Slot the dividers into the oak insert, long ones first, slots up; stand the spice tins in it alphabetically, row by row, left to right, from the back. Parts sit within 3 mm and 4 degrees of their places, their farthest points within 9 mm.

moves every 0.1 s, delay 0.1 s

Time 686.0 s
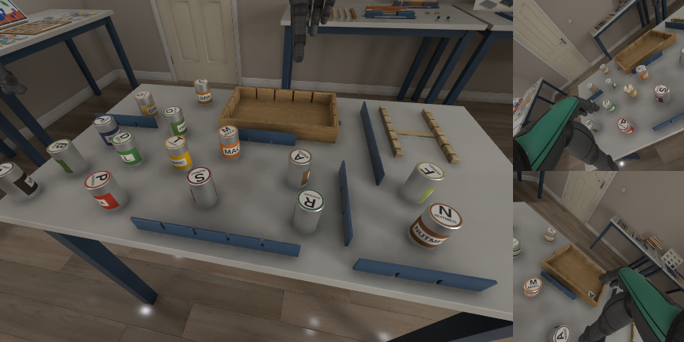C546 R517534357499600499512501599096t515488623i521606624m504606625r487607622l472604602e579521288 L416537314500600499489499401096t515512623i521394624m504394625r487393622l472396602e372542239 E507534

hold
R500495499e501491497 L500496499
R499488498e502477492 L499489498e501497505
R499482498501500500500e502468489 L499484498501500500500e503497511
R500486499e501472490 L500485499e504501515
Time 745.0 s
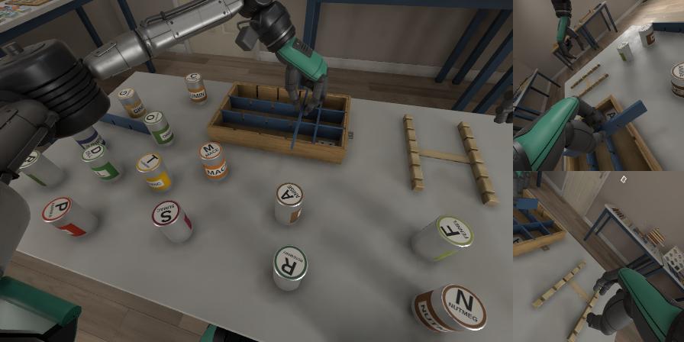C552 R603572323500600501510499600040t515519624i524574626m506575625r490541566l479539559e626534217 L522585362500600498404501529000t515461624i523446625m507446625r490457556l478458551e439542318 E517543

L497505526e523498502
L498502514
hold
hold
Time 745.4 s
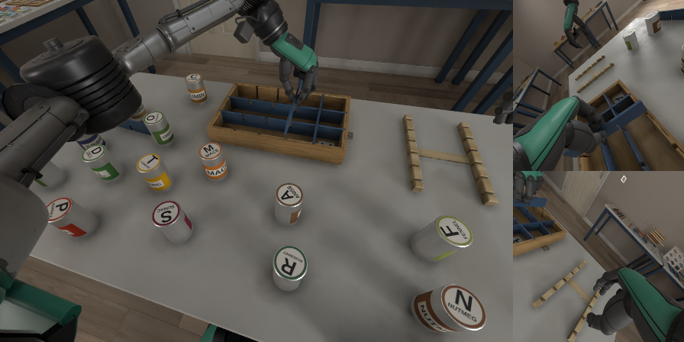C552 R603572323500600501510499600040t515519624i524574626m506575625r490541566l479539559e626534217 L520587372500600499404500529000t515461624i523446625m507446625r490457556l478458551e445542319 E517543

hold
L500503500500500498500
L499505500499500496500
L499507500499500494500
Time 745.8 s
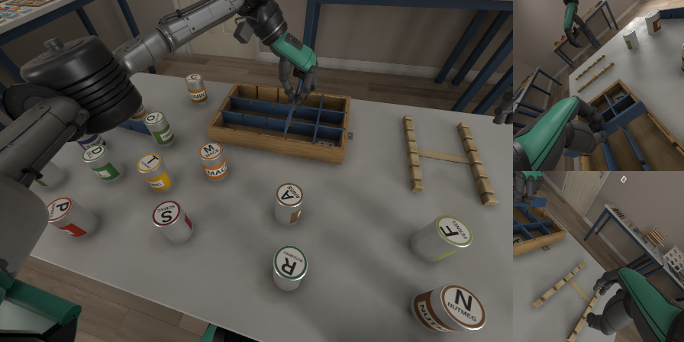C552 R603572323500600501510500600040t515519624i524574626m506575625r490541566l479539559e626534217 L520588372502600499404502529000t515461624i523446625m507446625r490457556l478458551e444543319 E517543

L499508500499500495500
L499507499499500497500
L499506499
L500505501
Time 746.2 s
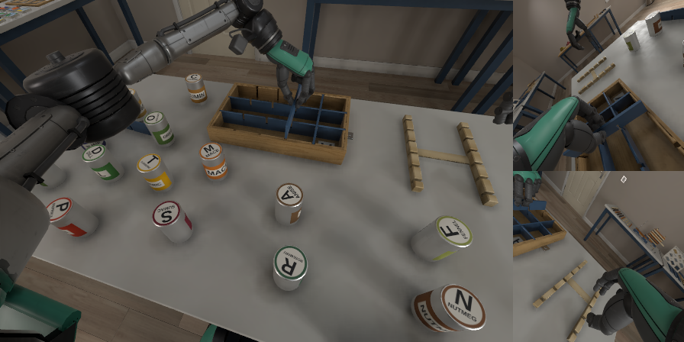C552 R603572323500600500510500600040t515519624i524574626m506575625r490541566l479539559e626534217 L520591372508600497405508529000t515461624i523446625m507446625r490457556l478458551e443546318 E517543

L501505502
L501505501
L500504500
hold
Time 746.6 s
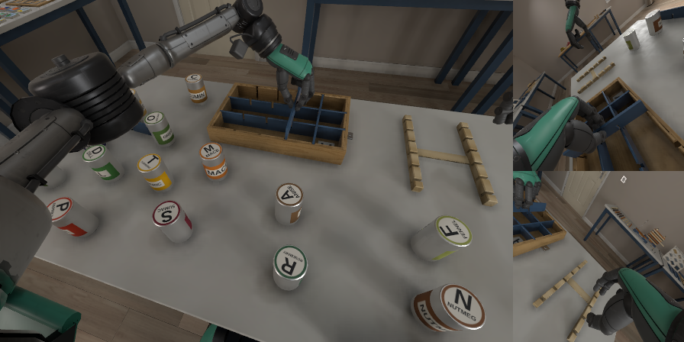C552 R603572323500600501510499600040t515519624i524574626m506575625r490541566l479539559e626534217 L520592372508600497405508529000t516461624i523446625m507446625r490457556l478458551e444547319 E517543

hold
Lt501484494m499509496
hold
L499502500t501481493i498510496m498510495
L499507500499500499500t502476489i498513494m498513493
L499512501498500499500t503475489
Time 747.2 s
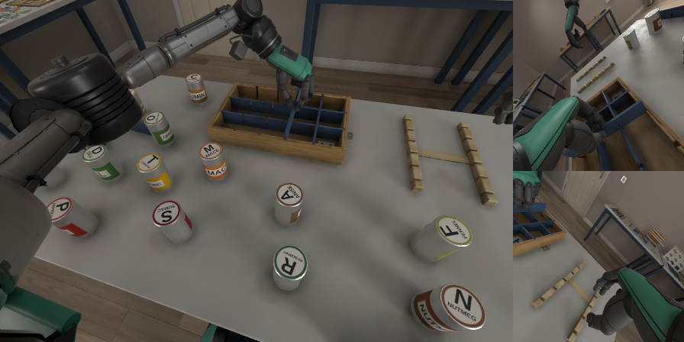C552 R603572323500600501510499600040t515519624i524574626m506575625r490541566l479539559e626534217 L520593372508600497405509529000t515460624i524446625m505446625r490457556l478458551e444547318 E517543

L500516501
L500516501t502475488
L500519501
L500516501
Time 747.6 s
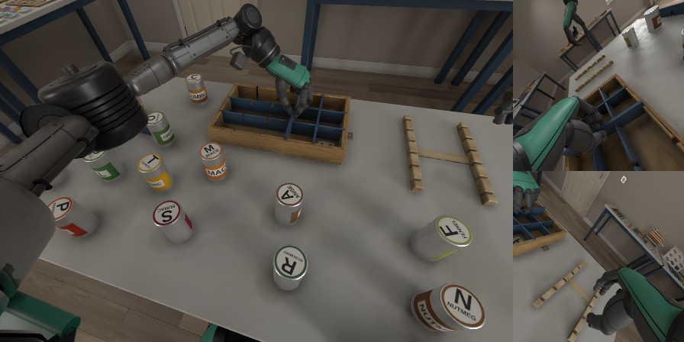C552 R603572323500600501510499600040t515519624i524574626m506575625r490541566l479539559e626534217 L520599372509600496405510529000t516460624i526446625m505446625r490457556l478458551e445550318 E517543

L500511499
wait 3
L500503500t501487496i497506498m500507497
Lt500499500i500500501m500501500
Lt500501500i500499500m500499500
